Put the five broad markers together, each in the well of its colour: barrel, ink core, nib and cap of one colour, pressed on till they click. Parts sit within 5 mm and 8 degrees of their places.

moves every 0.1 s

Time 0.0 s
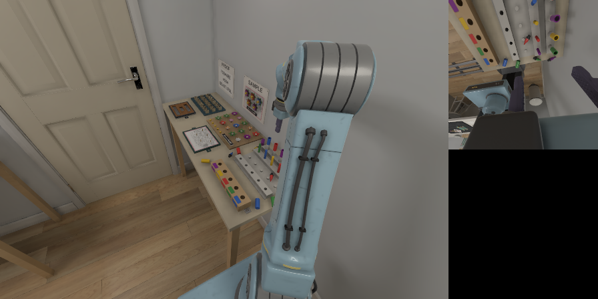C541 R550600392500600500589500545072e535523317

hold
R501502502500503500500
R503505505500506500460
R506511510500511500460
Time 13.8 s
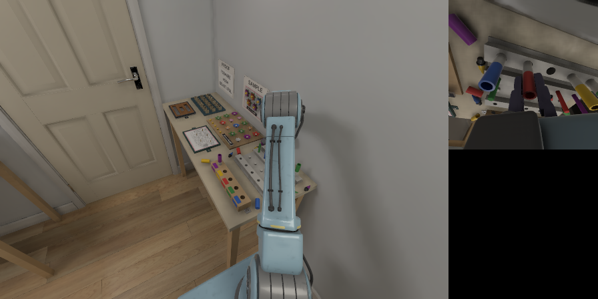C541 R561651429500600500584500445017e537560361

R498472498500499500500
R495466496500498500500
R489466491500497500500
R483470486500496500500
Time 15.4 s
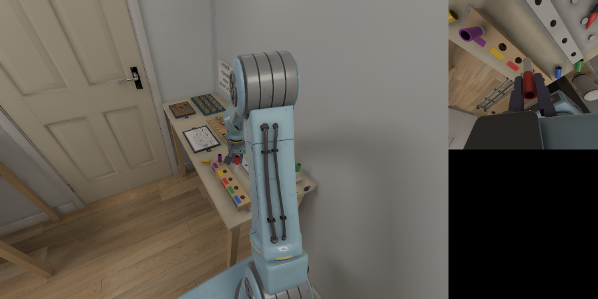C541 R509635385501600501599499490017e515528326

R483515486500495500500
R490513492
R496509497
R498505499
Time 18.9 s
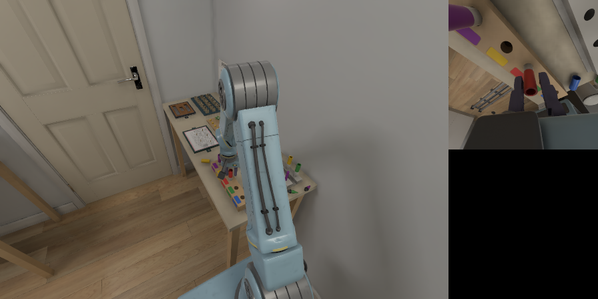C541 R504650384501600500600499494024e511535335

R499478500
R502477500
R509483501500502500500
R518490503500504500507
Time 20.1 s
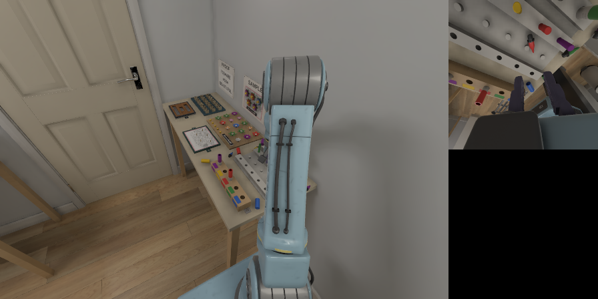C541 R549639390500600500593500463031e530531333

R555500508500511500500
R554501508500511499500
R547502506500510499500
R538503505500508500500
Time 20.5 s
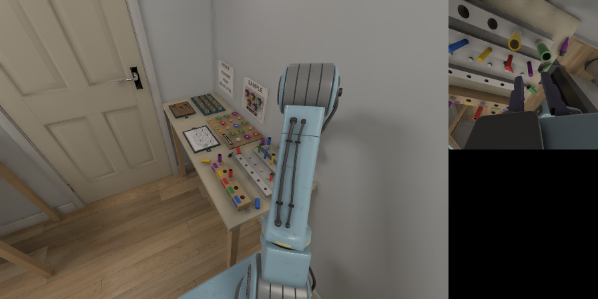C541 R571639393500600499586500450027e540536338

R526504503501505500500
R517504502500503500500
R508504501500502500500
R504503501
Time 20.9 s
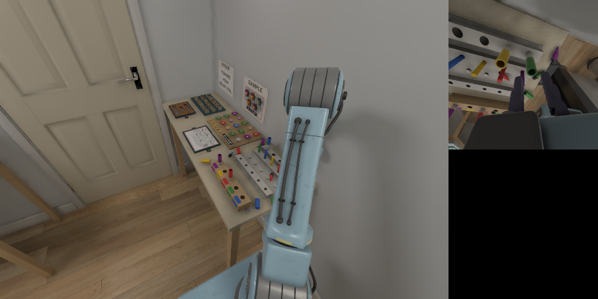C541 R577641394500600500584500446027e544538340

hold
hold
R500500500
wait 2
R500508500
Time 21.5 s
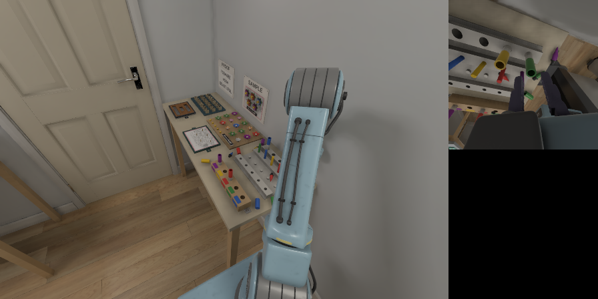C541 R578641395500600500584500446027e545539341

R500515500
R500522500
R500523500
R500518500
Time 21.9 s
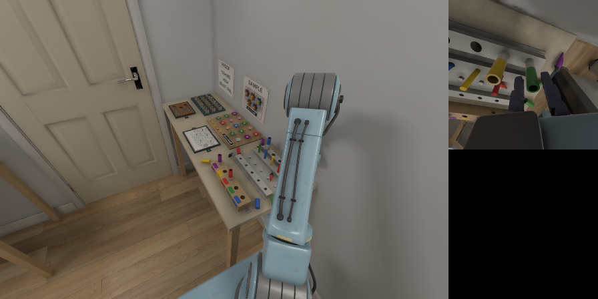C541 R578651394500600500584500446027e546542345

R500510500
R502504499
R503501498
hold
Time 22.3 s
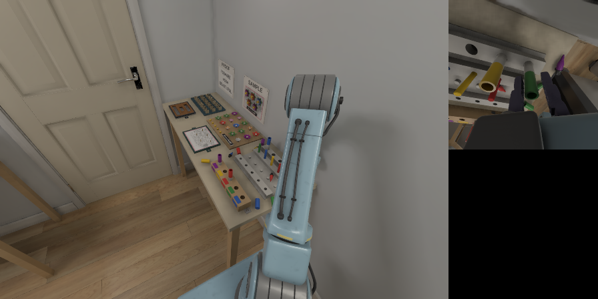C541 R578652394500600500584500446027e547543346

hold
R500500500500500500487
hold
hold
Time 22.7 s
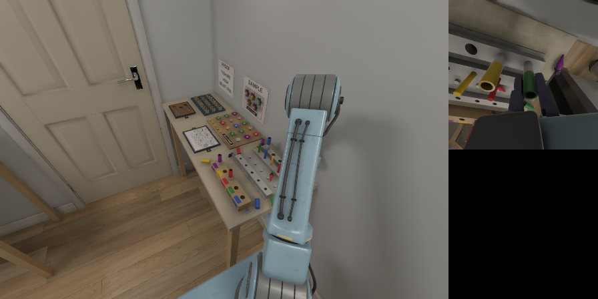C541 R578652394500600500584500446017e547543346

hold
R500500500500500500494
hold
hold
hold
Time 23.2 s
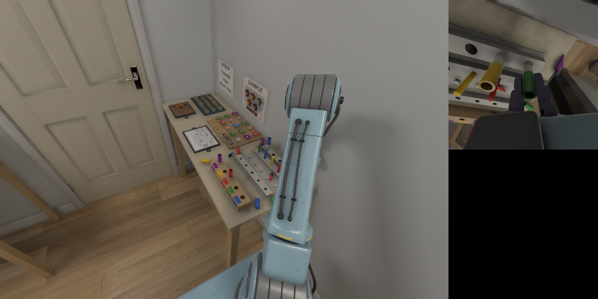C541 R578652394500600500584500446017e547543346

R500492500
R500483500
R498472499
R494467498500499500500
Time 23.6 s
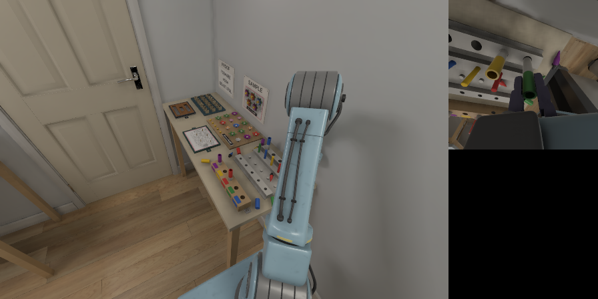C541 R578645394500600500584500446017e545540342

R487467496500497500500
R480470493500495500500
R470475489500493500500
R461481486500492500500
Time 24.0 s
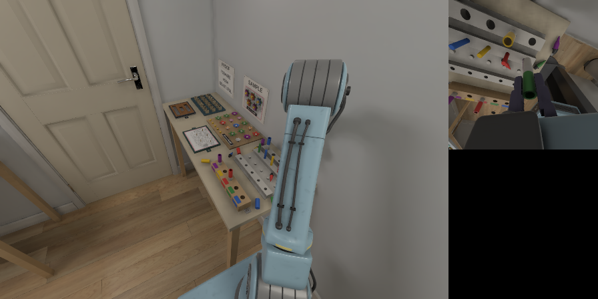C541 R569632391500600501588500452017e539532333

R454487484499490500500
R449493482499489500500
R447499482500488500500
R447503481500488500500
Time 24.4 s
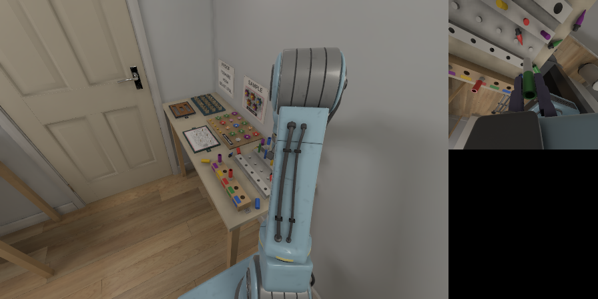C541 R548629383500600500594500466017e531526323

R447506481500489500500
R447508481500489501500
R448510482500489501500
R451512483500489500500
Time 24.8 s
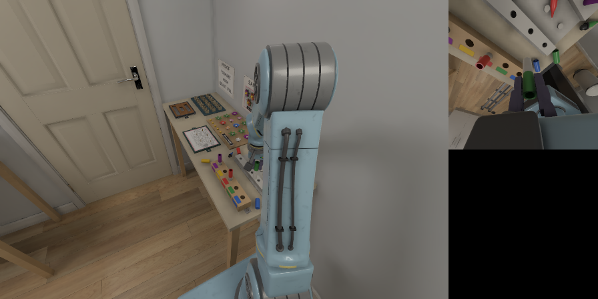C541 R526632375500600500598500482017e523523318

R457514485500490500500
R466516488500493500500
R479515493499496500500
R489513497499497500500
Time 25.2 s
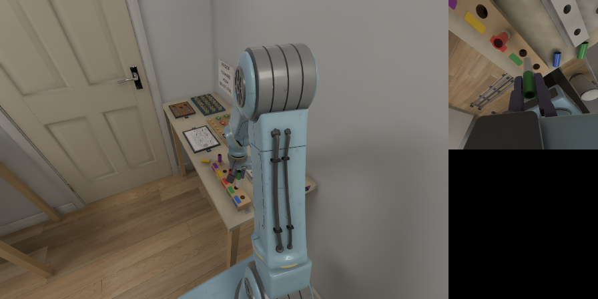C541 R511639370501600500600499494017e517524319

R496509499
R499505499
hold
R500501500
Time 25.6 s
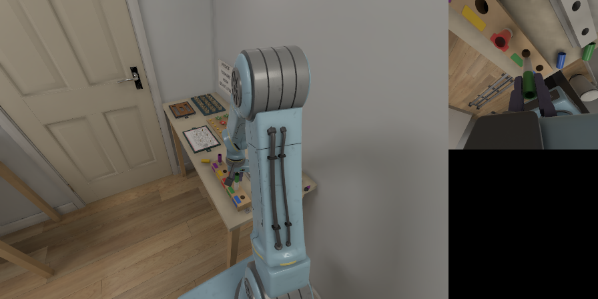C541 R510641369500600500600500495017e517525321

hold
hold
hold
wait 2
R501501505
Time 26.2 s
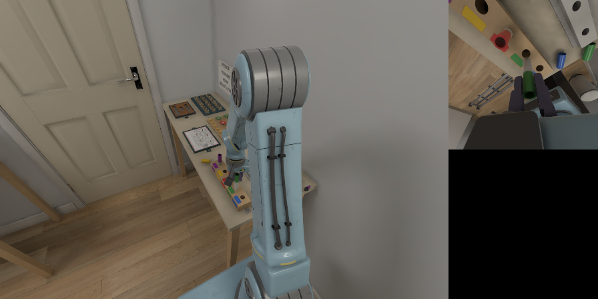C541 R510641369500600500600500495017e516525321

R501503509
R501504508
R500503504
R500503502
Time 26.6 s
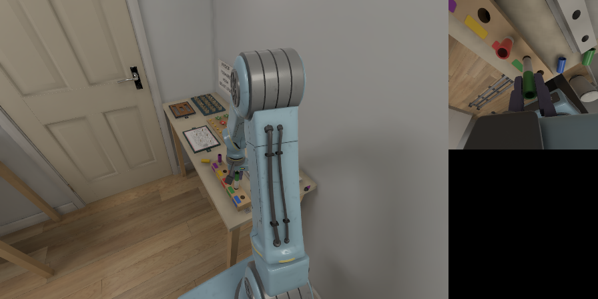C541 R510643372500600500600500495017e516527324

R500504501
R500504500
R500505499
R500508500
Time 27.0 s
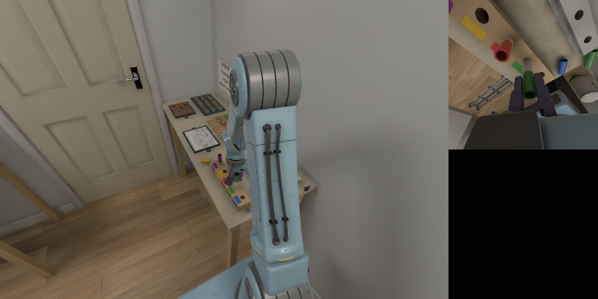C541 R510645372500600500600500495017e516527325

R500512500
R500514500
R500515500
R500511500
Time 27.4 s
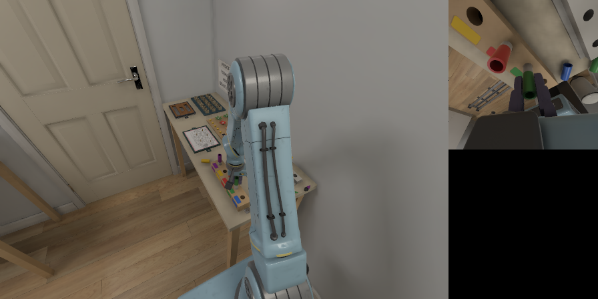C541 R510651372500600500600500495017e515530330

R500506499
R500502499
R500501500
hold
hold
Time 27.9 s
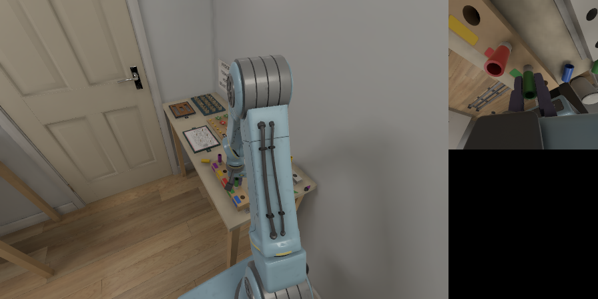C541 R510652372500600500600500495017e515531331

R500500500501500500510
R500500500501500500507
hold
hold
R499496500
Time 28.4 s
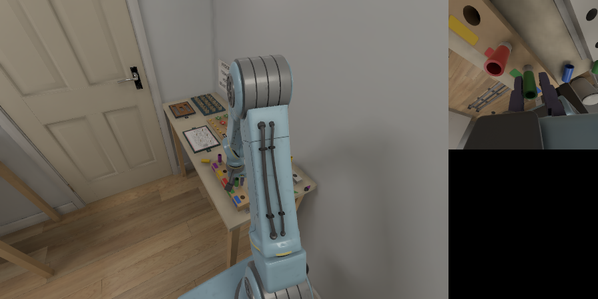C541 R510652372500600500600500495024e515531331

R498489500
R498482500
R500477501
R504479503499501500500
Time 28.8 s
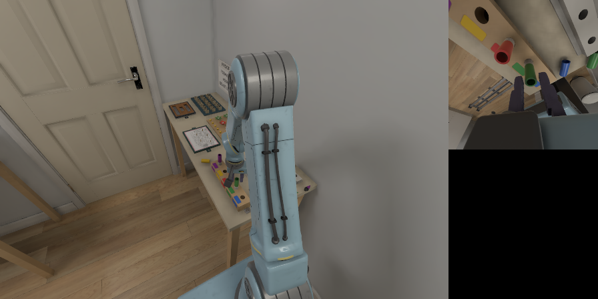C541 R510645372500600501600500495024e516527325

R510485506499503500500
R520492511500505500507
R531495516500507500500
R539497521500509500500
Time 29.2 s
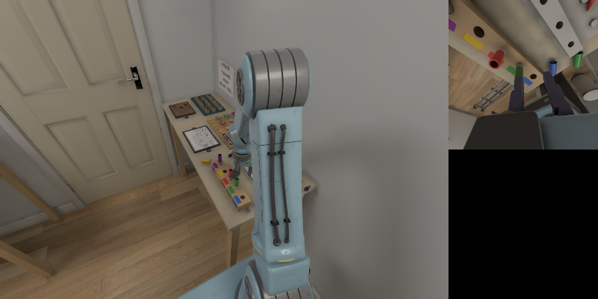C541 R518640377500600500599500488031e519527325

R544498524500511500500
R547497525500511500500e522508515
R548497525500511500500
R548498526500512500500
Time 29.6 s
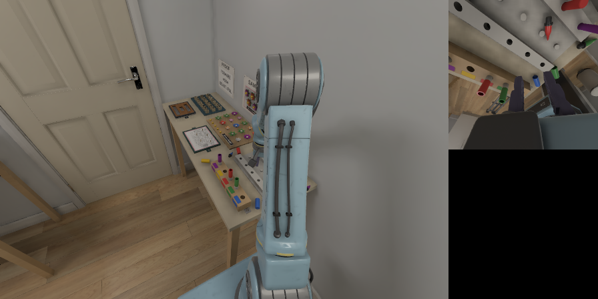C541 R538639388500600500596500472031e528530331

R547499526500512500500
R548500526501512500496
R548501525501511500500
R543501523500510500500
